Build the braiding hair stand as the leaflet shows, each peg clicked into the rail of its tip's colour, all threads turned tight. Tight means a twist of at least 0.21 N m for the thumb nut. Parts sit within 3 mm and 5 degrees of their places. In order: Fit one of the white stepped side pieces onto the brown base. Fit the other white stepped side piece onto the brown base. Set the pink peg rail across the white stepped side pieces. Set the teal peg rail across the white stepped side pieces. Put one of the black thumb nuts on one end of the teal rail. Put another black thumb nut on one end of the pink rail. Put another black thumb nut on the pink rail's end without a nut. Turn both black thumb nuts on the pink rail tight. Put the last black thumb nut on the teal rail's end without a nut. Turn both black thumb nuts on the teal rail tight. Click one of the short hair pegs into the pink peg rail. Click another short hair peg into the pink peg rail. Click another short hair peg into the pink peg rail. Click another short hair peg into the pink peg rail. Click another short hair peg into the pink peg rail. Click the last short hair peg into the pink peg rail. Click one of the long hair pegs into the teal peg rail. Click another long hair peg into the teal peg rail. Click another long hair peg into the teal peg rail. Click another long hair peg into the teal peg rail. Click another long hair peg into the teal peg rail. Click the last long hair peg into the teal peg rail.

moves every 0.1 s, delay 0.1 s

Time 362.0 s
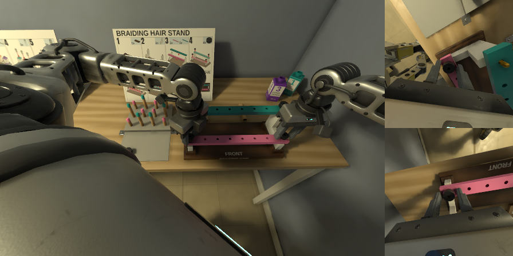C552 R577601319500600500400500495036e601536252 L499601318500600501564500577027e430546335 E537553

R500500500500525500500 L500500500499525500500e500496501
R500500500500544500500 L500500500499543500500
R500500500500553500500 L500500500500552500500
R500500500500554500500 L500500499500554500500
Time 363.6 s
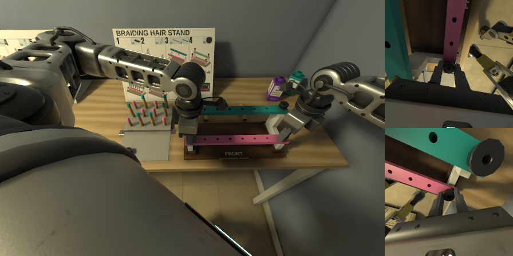C552 R577601319500600500584500554026e601539252 L499601318500600500483500401027e430541336 E537553

R500500500500518500500 L499500500500518501500
R500500500500520500500 L500500500500520501500
R500500500500532500500 L500500500500532500500
R500500500500546500500 L499500500501546500500e501494501
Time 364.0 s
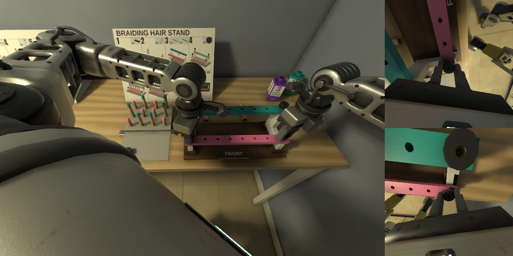C552 R577601319500600500598500521026e601540252 L500601318500600500450500413027e430540336 E537553

R500499500500553500500 L499500500501553500500
R500499500500552500500 L500500501500552501500
R500499500500539500500 L500500501500539501500
R500499500500526500500 L500500500501526500500
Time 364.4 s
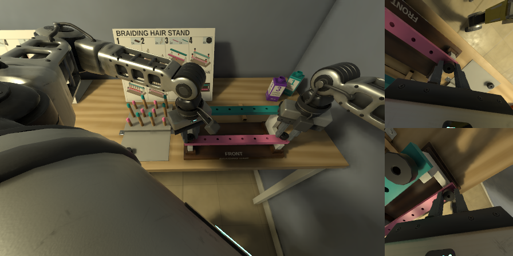C552 R577601319500600500588500453026e601541252 L499601318499600500406499466027e430539337 E537553

R500500500500520500500 L500500500501519500500
R500500500500518500500 L500499500500518500500
R500499500500517500500 L500500500500518500500
R500499500500520500500 L500500500501520500500
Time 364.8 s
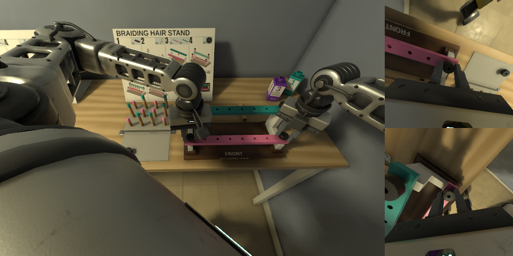C552 R577601319500600499572500430026e601541252 L499601318500600500400500494027e430538337 E537553

R500500500500533500500 L500499500501533500500
R500500500500546500500 L500499500500546500500
R500499500500553500500 L500500500500552500500e501495501
R500499500500554500500 L500500501500554500500
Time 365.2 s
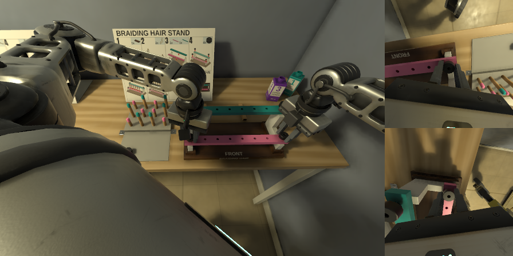C552 R577601319500600500518500402026e600543251 L499601318500600500415500552027e431537337 E537553

R500499500500554500500 L500499500500555500500
R500500500500554500500 L500499500500554500500
R500500500500554500500 L500499500500554500500
R500499500500551500512 L500500500500551500511e501495501
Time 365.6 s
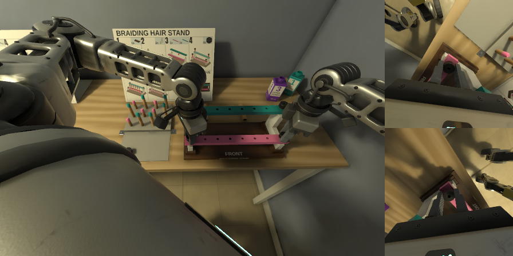C552 R577601319500600500442499419026e600544251 L499601318499600500479500598027e431536337 E537553

R500499500500534500500 L500500500500534500500
R500500500500512500500 L500499500500512500500
R499501500500482500500 L500500500500482500500
R500500500500458500500 L500500500501458500500
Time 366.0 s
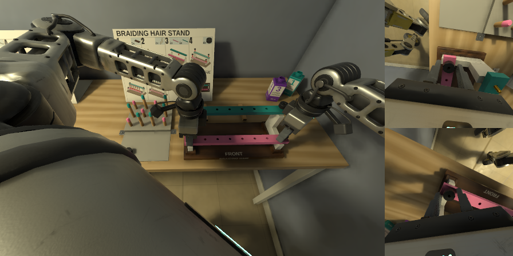C552 R577601319500600500428499431038e600545251 L500601318500600500497500600038e431536337 E537553

R500500500500447500500 L500500500501447500500
R500500500500445500500 L500500500500445499500
R500500500501445500500 L500500500500445499500
R500500500501445500500 L500500500500445500500e501501500
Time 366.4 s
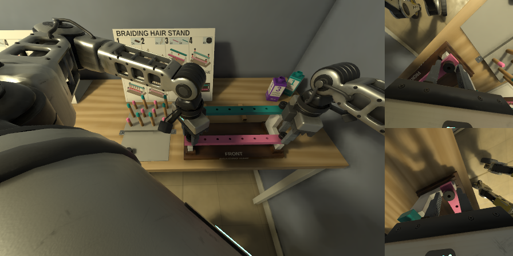C552 R577601319500600500499500400038e600543251 L499601318500600500426500568038e430537337 E537553

R500500500500445500500 L500500500500445500500
R500500500500445500500 L500500500500445500500
R500500500500445500500 L499500500500445500500
R500500500500445500500 L500500500500445500500
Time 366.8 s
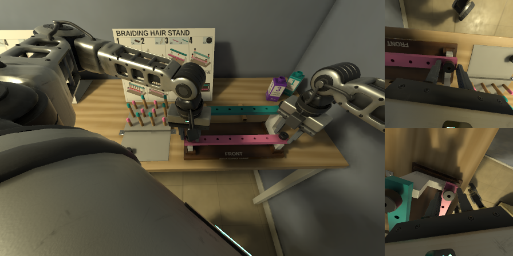C552 R577601319500600500572500431038e601541251 L499601318500600500400500493038e430538337 E537553

R500500500500445500500 L500500500500445500500e500501500
R500500500500445500500 L500500500500445500500
R500500500500445500500 L500500500500445500500
R500499500500445500500 L500500500500445500500
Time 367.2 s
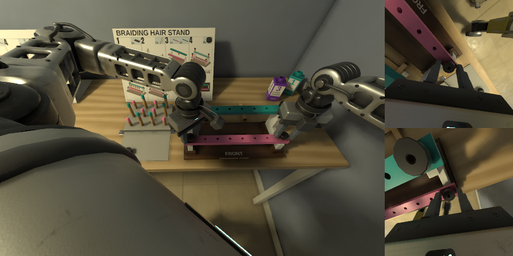C552 R577601319500600499600500506038e601540252 L499601318500600500437500422038e430539336 E537553

R500499500501446500500 L500500500500445500500
R500500500501446500500 L500500500500445500500
R500501500500445500500 L500500500500446500500e499500500
R500500500500445500500 L500500500500446500500
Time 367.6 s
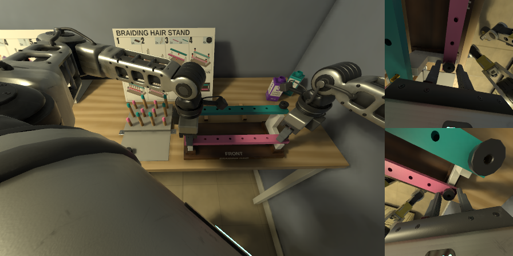C552 R577601319500600500565500576038e601539252 L499601318500600500513500401038e430541336 E537553

R500500500500445500500 L500500500500445500500
R500500500500447500500 L500500500500447500500
R500500500500460500500 L500500500500460500500
R500500500500474500500 L500500500500474500500
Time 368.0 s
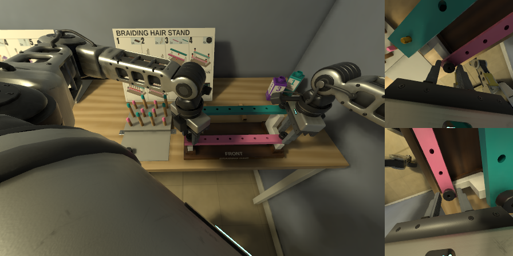C552 R577601319500600500498500600038e601538252 L499601318500600500576500435038e430542336 E537553

R500500500500481500500 L500500500500481500500
R500500500500482500500 L500500500500482500500
R500500500500482500500 L500500500500482500500
R500500500500480500500 L500500500500480500500
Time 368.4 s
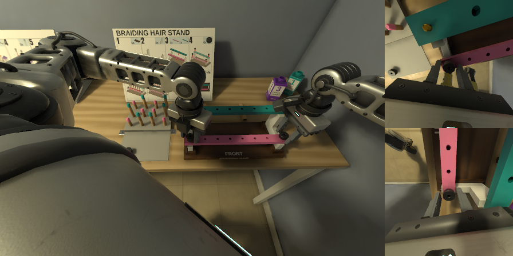C552 R577601319500600500470500595038e601538252 L499601318500600500591500459038e430543335 E537553

R500500500500467500500 L500500500501467500500e502500500
R500500500500453500500 L500500500501453500500
R500500500500447500500 L500500500500447500500
R500500500500446500500 L500501500500446499500
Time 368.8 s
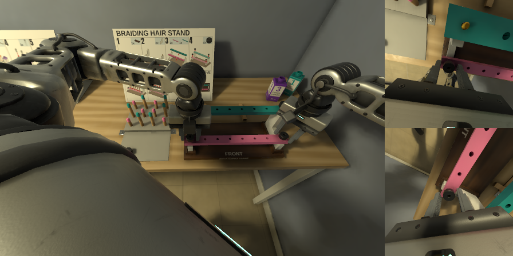C552 R577601319500600500420500560038e601537252 L499601318499600500598501519038e430544335 E537553

R500500500500445499500 L500500500500445499500
R500500500500448499500 L500500499500448500500e500501500
R500500500500467500500 L500500499500468500500
L501500500500488500500
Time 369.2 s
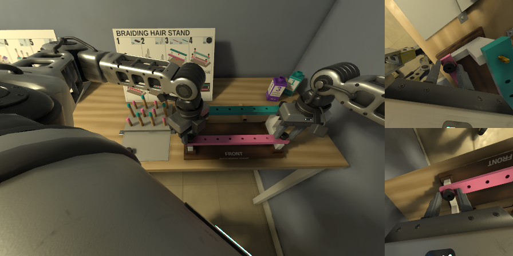C552 R577601319500600500400500496038e601536252 L499601318500600500564500577038e429545335 E537553

L500500500500498500500
L500500500
R500500500500501500462 L500500500500501500462
R500500500500502500500 L500500500500502500500
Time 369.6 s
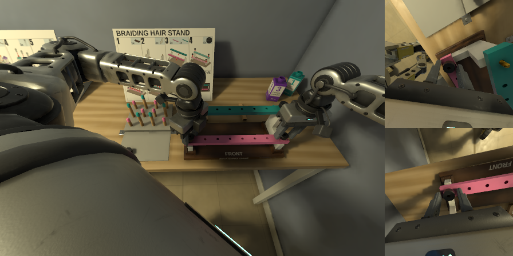C552 R577601319500600500400500495038e601536252 L499601318500600500563500578027e430545335 E537553

R500500500500506500500 L500500500500507500500
R500500500500517500500 L500500500500525500500
R500500500500529500500 L500500500500543500500
R500500500500535500500 L500500500500551500500
